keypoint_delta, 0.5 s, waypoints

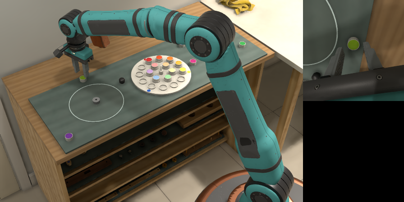R -293 1066 1293, 0 100 0, -81 0 59, 40. Camera 1123, -1 69 72, 100 2 0

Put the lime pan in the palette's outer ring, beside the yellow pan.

R501528502500500499500500499
